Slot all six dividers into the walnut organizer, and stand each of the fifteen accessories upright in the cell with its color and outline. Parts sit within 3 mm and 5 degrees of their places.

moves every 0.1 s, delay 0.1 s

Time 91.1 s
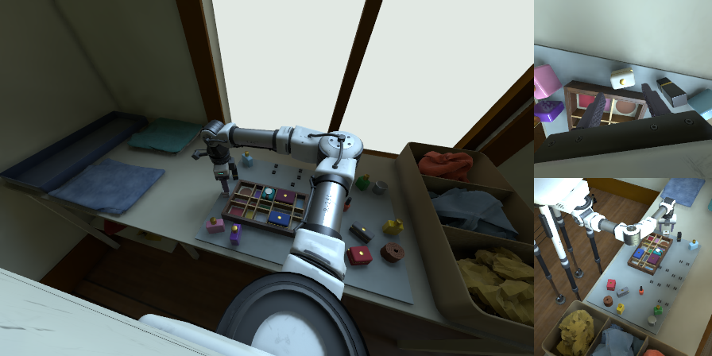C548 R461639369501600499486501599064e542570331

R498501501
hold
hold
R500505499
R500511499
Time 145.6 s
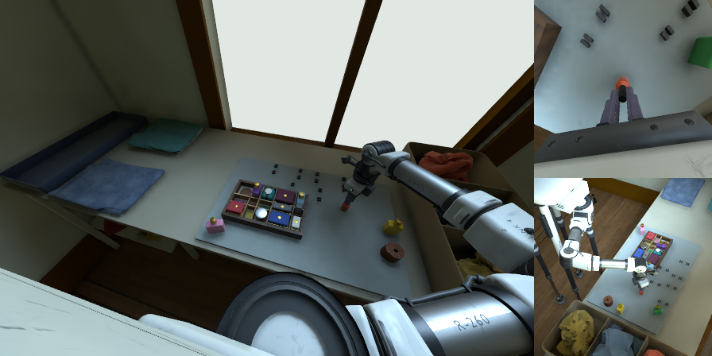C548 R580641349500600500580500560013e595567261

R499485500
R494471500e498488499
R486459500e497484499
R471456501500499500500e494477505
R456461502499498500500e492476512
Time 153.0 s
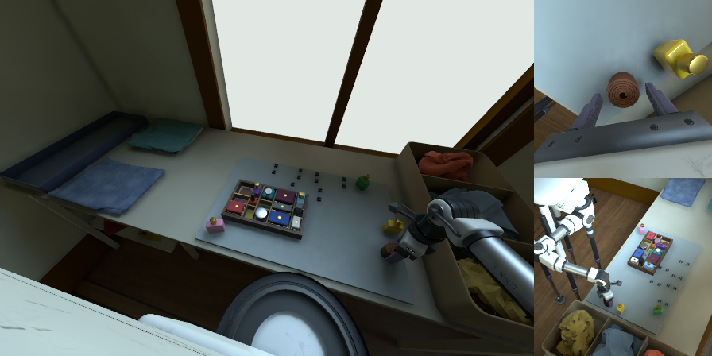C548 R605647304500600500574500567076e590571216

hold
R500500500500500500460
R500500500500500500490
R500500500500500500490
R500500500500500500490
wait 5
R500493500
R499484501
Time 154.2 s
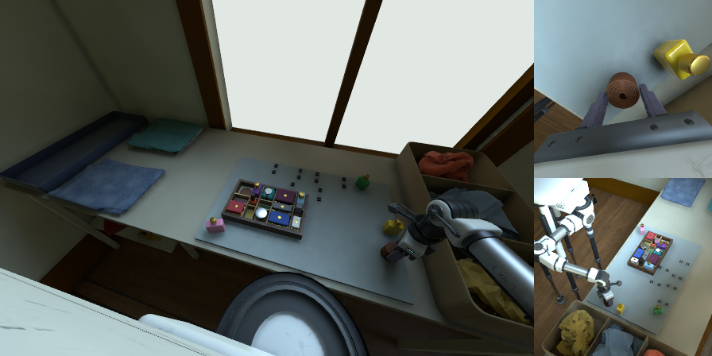C548 R605648304500600500574500567057e590571216

R493469503
R484457507
R470454515
R457459523499500500500
R447474528
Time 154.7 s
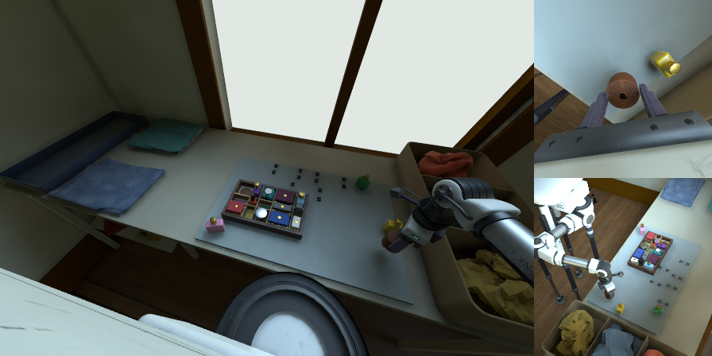C548 R597630308500600501574499567057e589562218

R442489530
R440497530
R441499530500501501500
R441500530
R441500531
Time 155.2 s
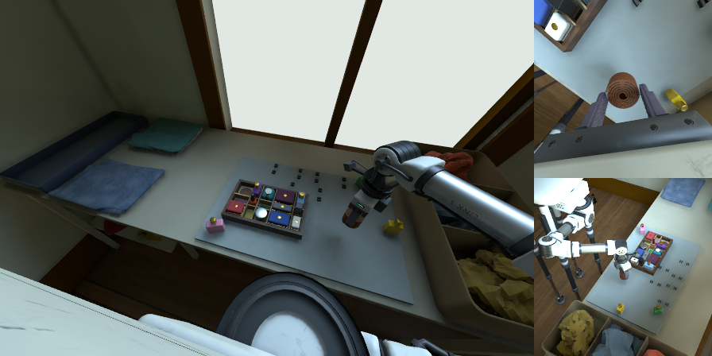C548 R567623324500600500574500567057e592554238

R441500531e498497558
R441500530
R441500530
R441499531
R441499531500501500500
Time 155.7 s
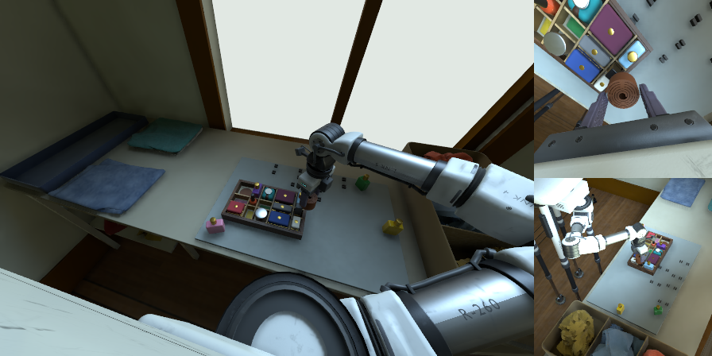C548 R535623341500600500575500567057e589552270

R441500531
R441500530
R441500530
R442499530
R445500529
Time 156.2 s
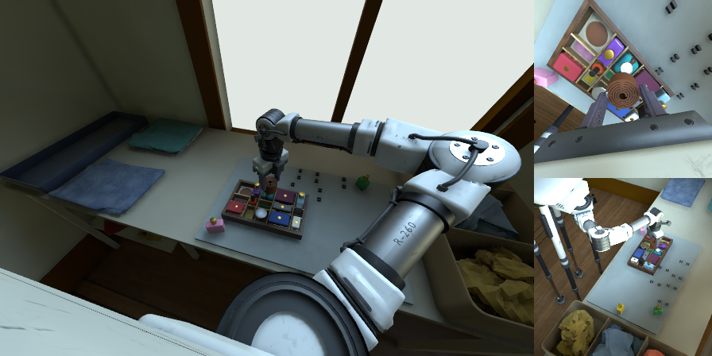C548 R502623358500600499575500566057e572550303

R455502524
R467506518
R481517510
R493529504
R499528501
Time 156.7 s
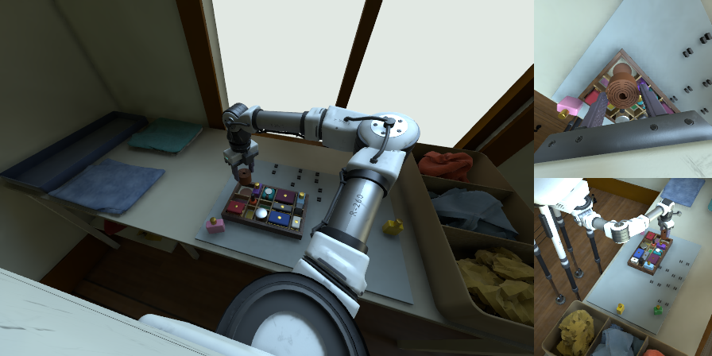C548 R480629369500600500575500566057e555556321

R500520500
R500510499
hold
hold
hold
R500502501
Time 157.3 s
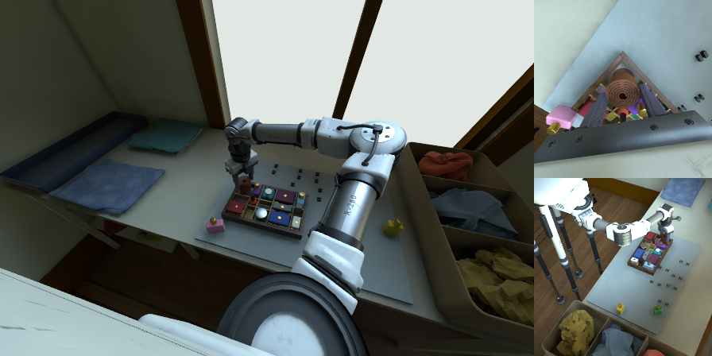C548 R480636369500600500575500566057e555558322

R500507501
R500513500
R500517500
R500517500
R500514500
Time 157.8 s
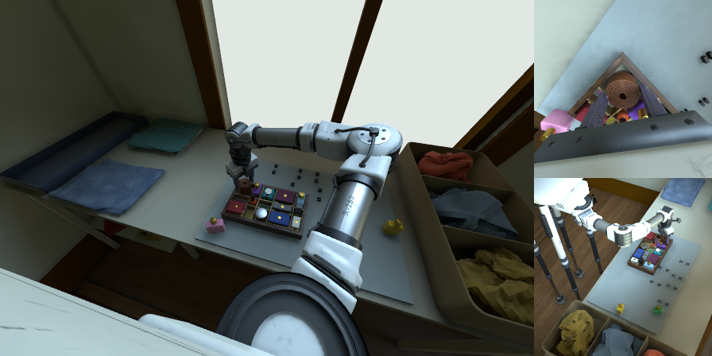C548 R480641369500600500575500566057e555561323

R500508500
R500504500500500500512
hold
hold
hold
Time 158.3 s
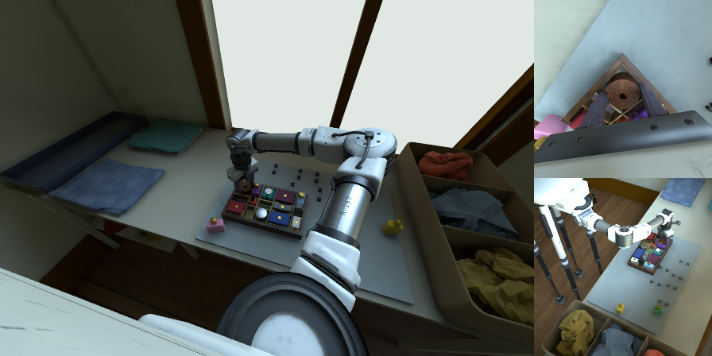C548 R480646369500600500575500566057e554563323

hold
hold
hold
hold
R500494500
R500487499
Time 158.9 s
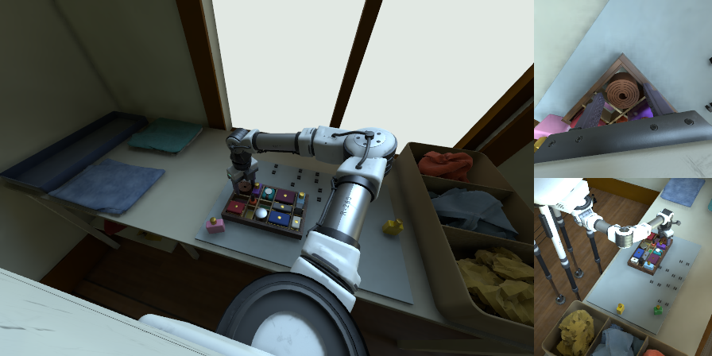C548 R480645369500600500575500566069e554563323

R499476498500501500500
R497470495500502500470
R491475485500506500500
R485486473500511500500
R478494461500516500500
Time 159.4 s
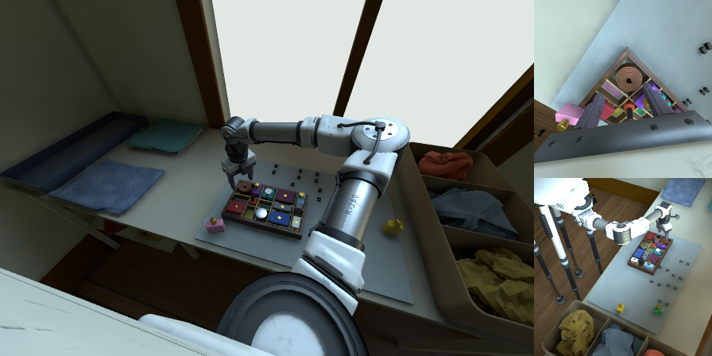C548 R476633363500600500581500559069e554555321

R473498452500519500500e491492502
R471500447499520500500e492503506
R471500448499521500500e488504509
R474500453500520500500e483496508
R478500459500516500500e482493507
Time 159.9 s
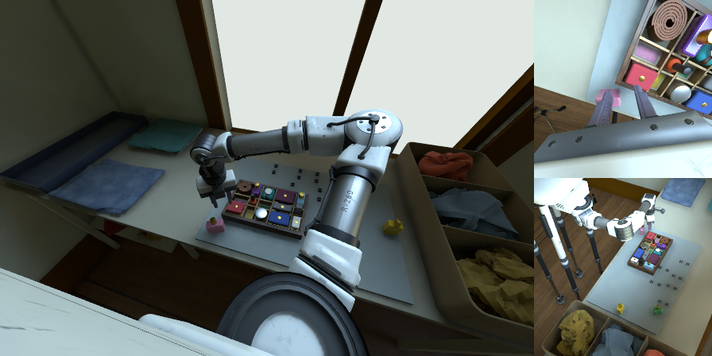C548 R463632338500600500596500529039e550553323

R485500472499511500500e487499506
R492500485499507500500e493505505
R496500494e499505503
Re501502501
hold
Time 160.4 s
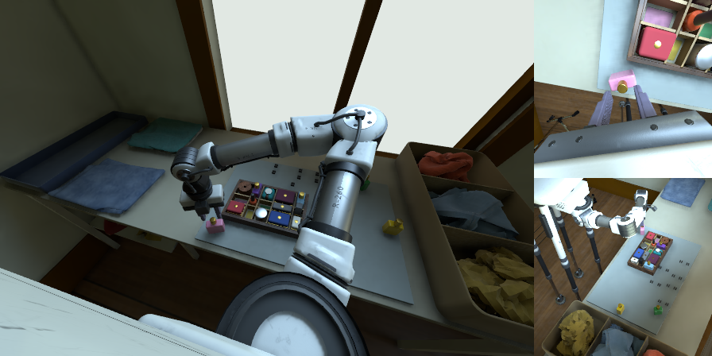C548 R457632328500600500599500514039e545553326

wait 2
R500504500
R500508500
R500513500
R499517500
R499515499
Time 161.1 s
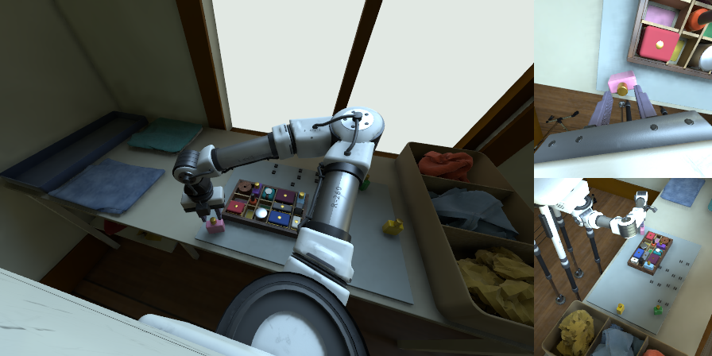C548 R457635328500600500599500514039e544554327

R500510500500500500462
R500506500
R500503500
hold
hold
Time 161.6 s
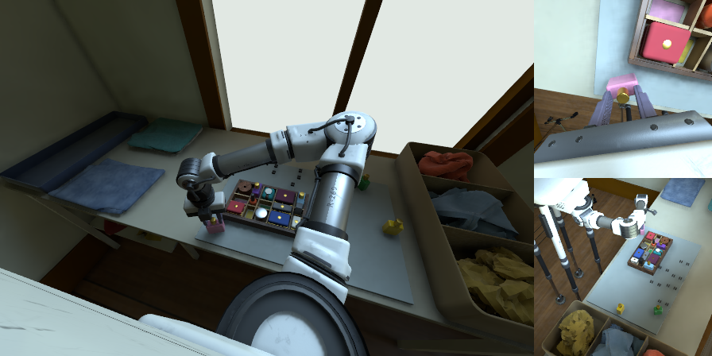C548 R456641328500600500599500515035e543557328

hold
hold
hold
R500495500
R500488500
R501475502500501500500
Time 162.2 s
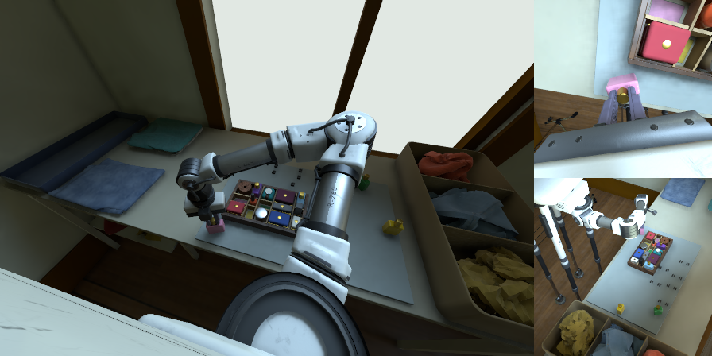C548 R457640328500600500599500514019e544556328

R503466505500502500500
R508468512500505500500
R515476521500510500500e516504492
R522486533500514500500e522516493
R527495542500518500500e521513492
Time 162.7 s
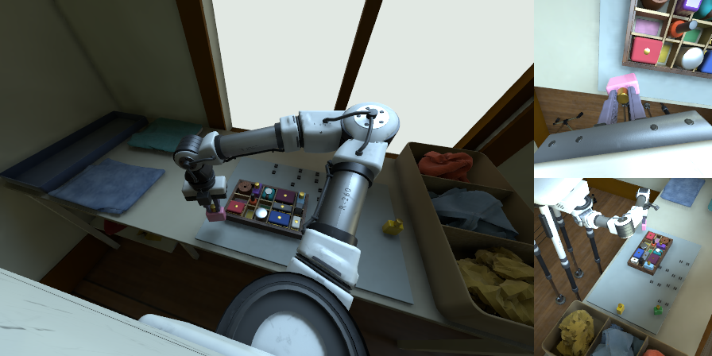C548 R460626333500600500600500506019e549552323

R529499544500519500500
R527501540500518500500
R521504530501513499500
R513507520501508499500
R506510510500504500500
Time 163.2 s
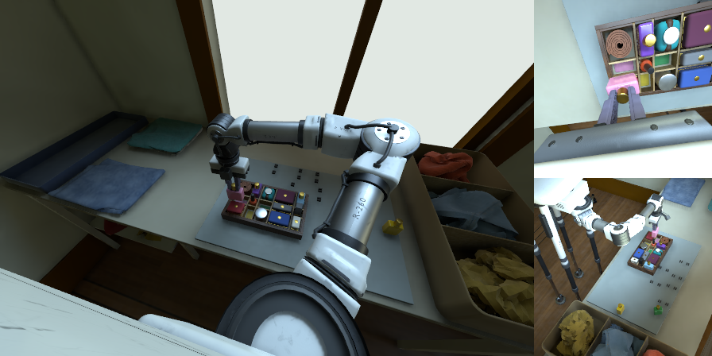C548 R474625354500600500597500475019e557556319

R502511503500502500500
R500507500
hold
R500500500
hold
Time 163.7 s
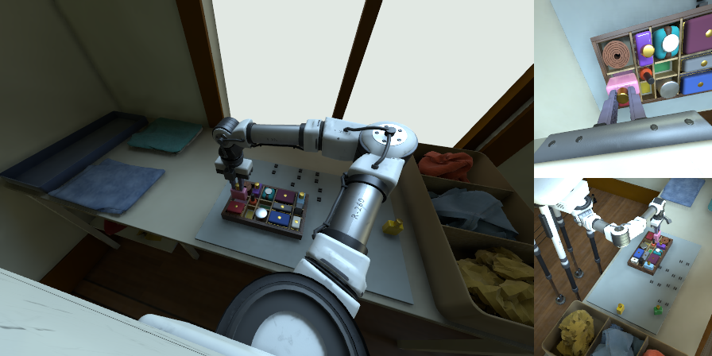C548 R476629356500600500596500471019e558558320

hold
R500503499
R500507499
R500513500
R500517500
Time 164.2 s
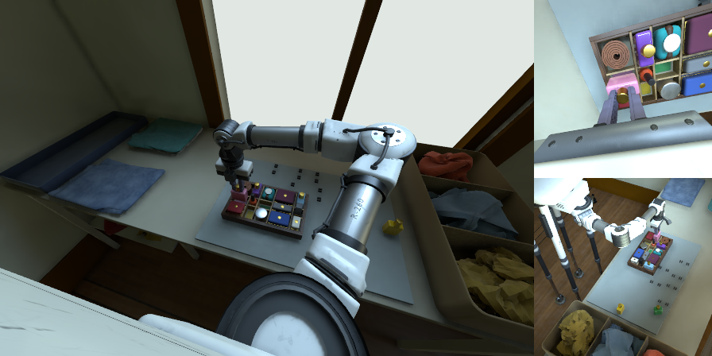C548 R476631356500600500596500471019e558558320

R500516500
R500513500
R500508500
R500505500500500500511
hold
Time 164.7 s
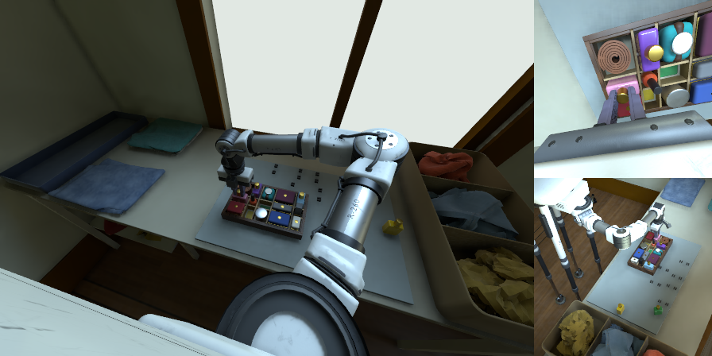C548 R476639356500600500596500471019e557562321

hold
hold
hold
hold
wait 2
R500493500
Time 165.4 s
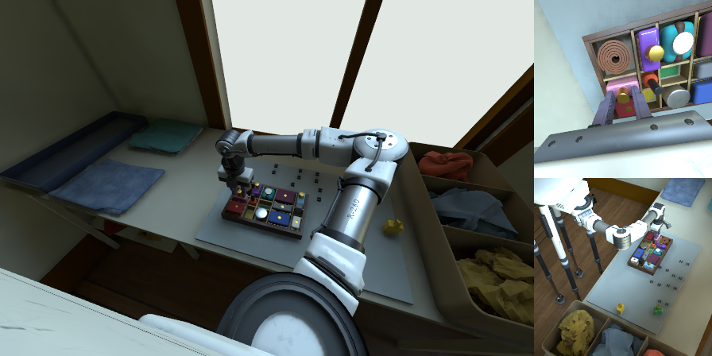C548 R476639356500600500596500471030e557562321

R500486500
R503481500
R507481501500499500508
R519488503500498500500
R532496505500496500500
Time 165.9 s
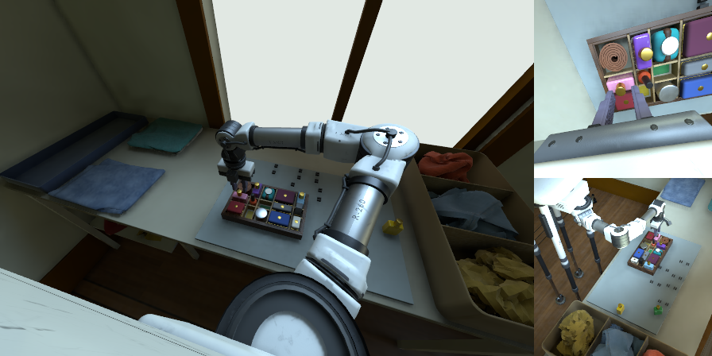C548 R478631357500600500596500472030e559559319

R547499508500494500500
R556500510500492500500
R561500511500492500500
R562501510500491500500e530509467
R562500510500491500500
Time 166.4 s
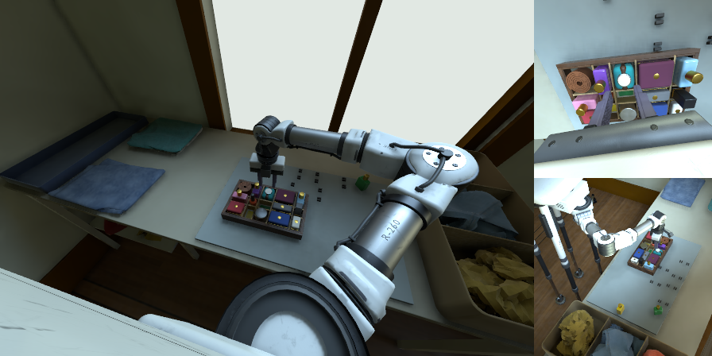C548 R506630361500600500599500485038e574559305

R562500511500492500500
R561500511500492500500
R561500511500491500500
R562500511500491499500
R562500511500492499500
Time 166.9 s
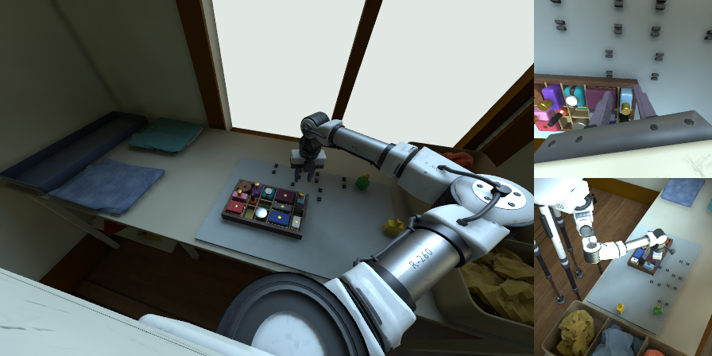C548 R540630367500600500600500501038e585563290

R562501511501492500500
R562501511501491500500
R562500510500491499500
R562500511500491499500
R561500511500491500500
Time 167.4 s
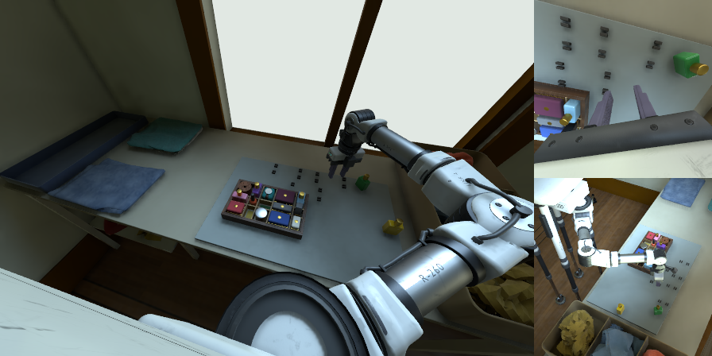C548 R578630373500600500598500518038e589567283

R560500511500492500500
R555500510501492499500
R547501509501493499500
R532504506
R517506504500498499500
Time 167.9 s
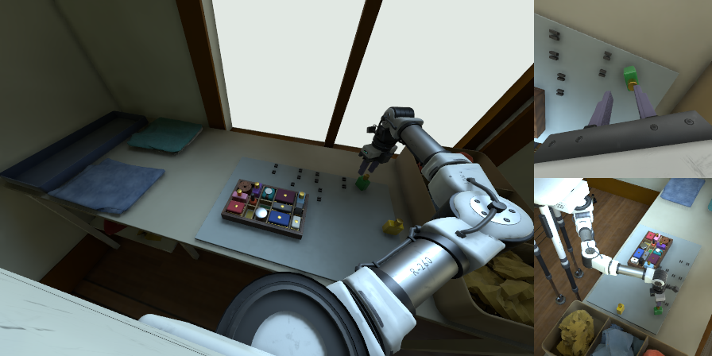C548 R603631377499600500595501530038e588570287

R506504503500498499500
R501501502
R500500500
hold
R500501500
R500507500500501500500
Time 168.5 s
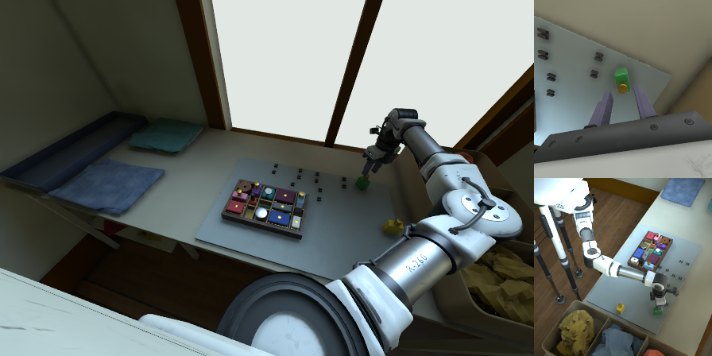C548 R606632377500600500595500532038e587571289

R500515500
R500518500500502500500
R499517500500502500462
R499511500
R500505500
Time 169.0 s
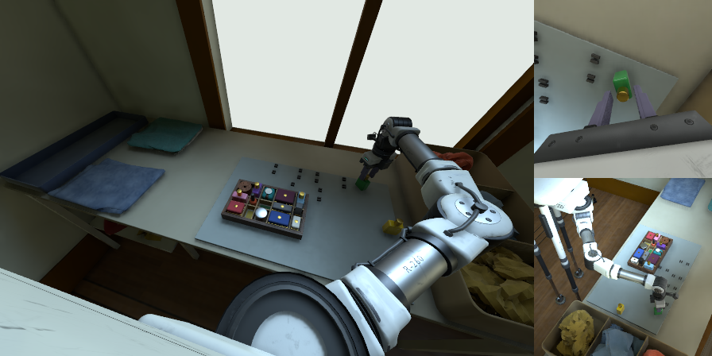C548 R606640377500600500596500529038e587575289

hold
hold
hold
hold
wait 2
R500493500
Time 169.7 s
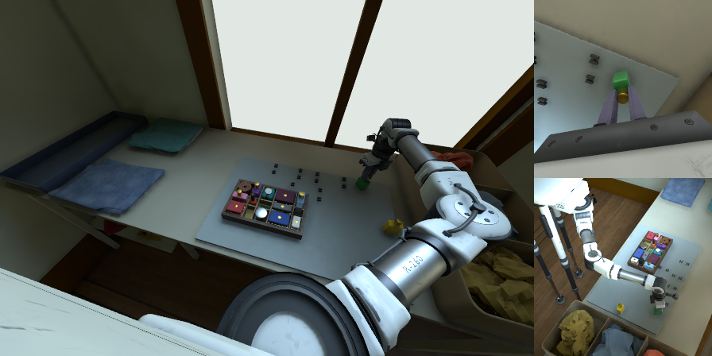C548 R606640377500600500596500529019e587575289

R499484500
R493469498500498500500
R484457495500496500500
R469455491500492500500
R454461488500488500500
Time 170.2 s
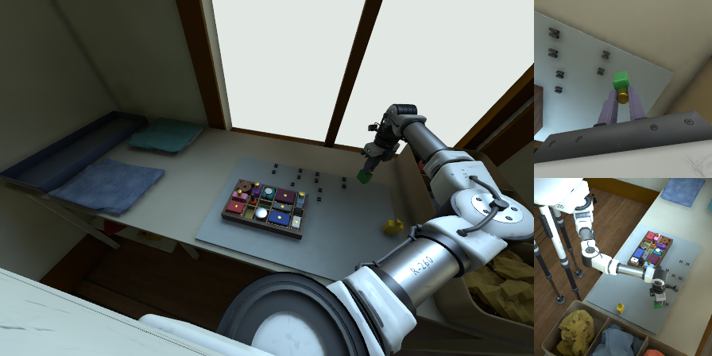C548 R601626376500600500594500533019e587569287

R444476485500485500500
R438489483500484501500
R436497482499483501500
R435499482499483501500
R435500482500483501500
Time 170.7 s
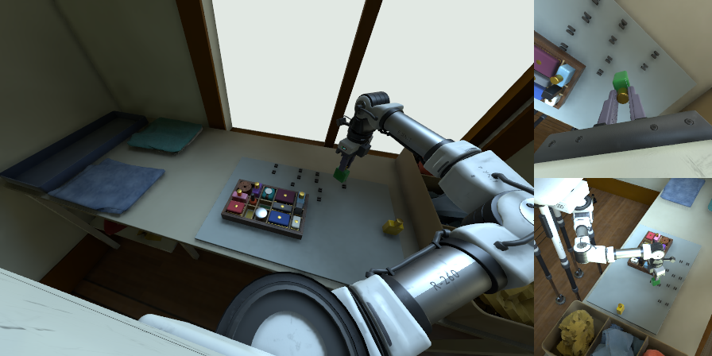C548 R570617368501600500581499559019e589560279

R435500483500483501500
R436501483500484501500e496501511
R435500483500484501500
R435500483499483500500
R436500483499483500500
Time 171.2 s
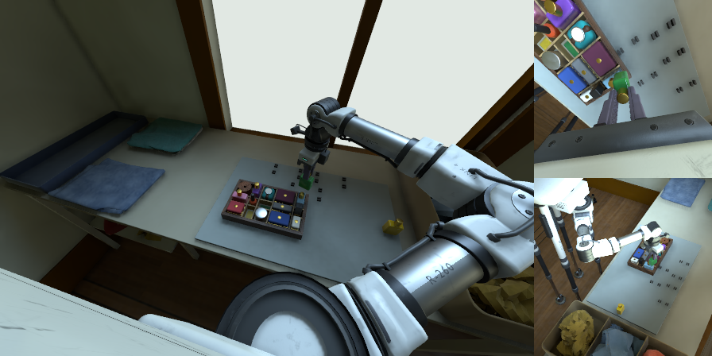C548 R535617358500600500559500581019e587559283

R437502483500484501500
R440505483500484501500
R451516486500487500500
R464526490500490500500
R479526495
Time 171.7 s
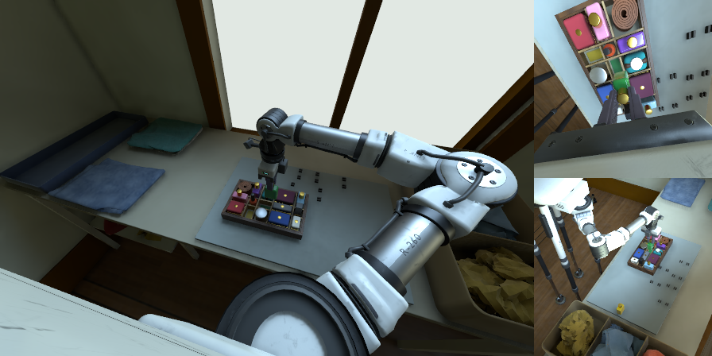C548 R503624350501600500533500594019e578560300

R491519498500498501500
R497510499
hold
hold
hold
R501504500500502500500
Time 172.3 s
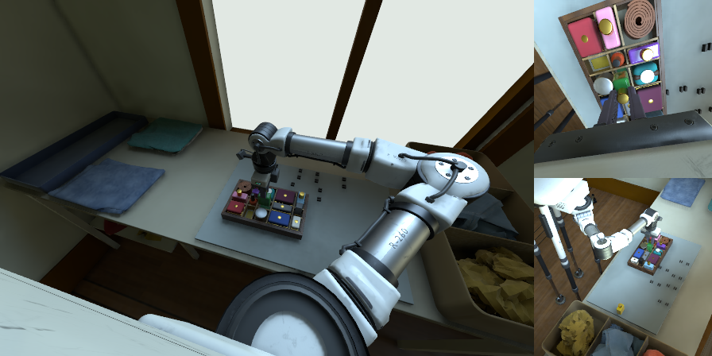C548 R500629349500600500531500595019e577562302

R500509500500503500500
R500514500500503500500
R500517500500501500500
R500516500
R500514500
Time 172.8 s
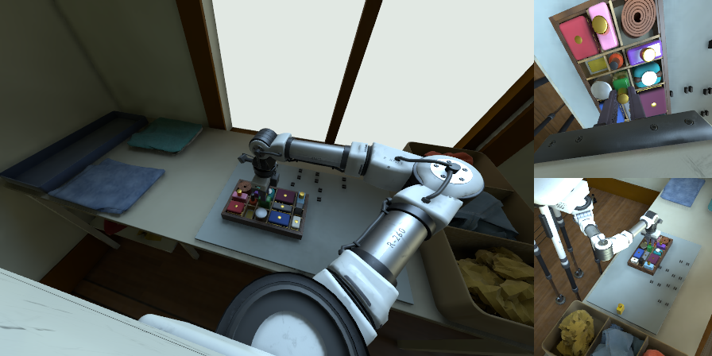C548 R501635349500600500534500594019e577565303

R500509500
R500504500500500500511
hold
hold
hold
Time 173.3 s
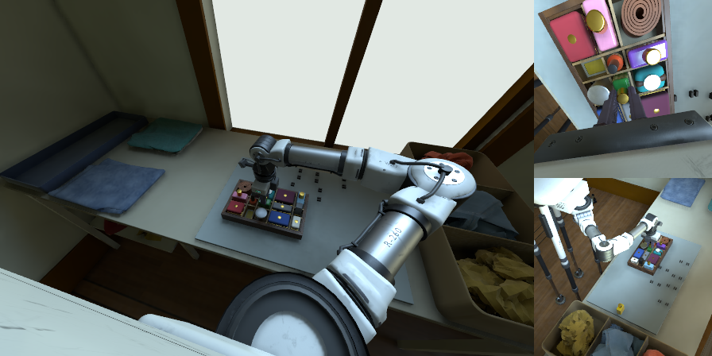C548 R501639349500600500534500594026e577567303

hold
hold
R500493500
R501485499
R507481498
R516482497500500500508
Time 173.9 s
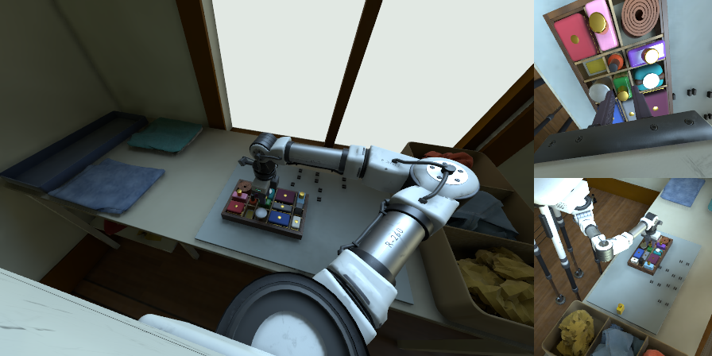C548 R501636349500600500534500594030e577565303

R532488494
R547496490500499500500
R557500488
R562500487500499500500e525507446
R564500487
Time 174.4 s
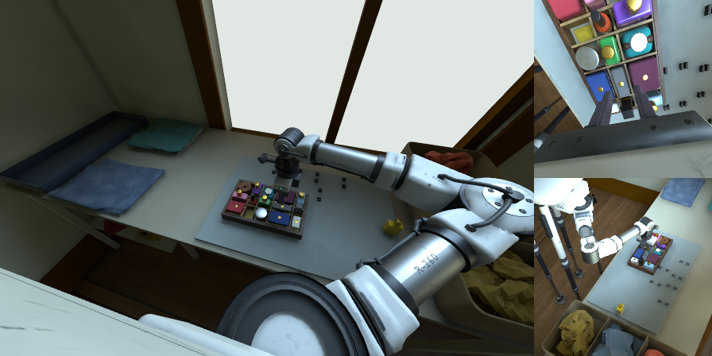C548 R520631345500600500534500594038e587563285

R564500487500499500500
R565500487
R565500487500499499500
R564500487500498499500
R564500488
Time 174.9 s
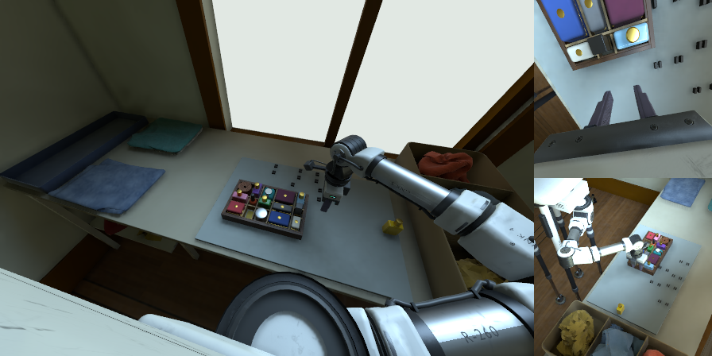C548 R555631338500600500532500595038e595566256

R565500488500499500500
R565501487
R564501486500499499500
R563500487
R558500489500499500500
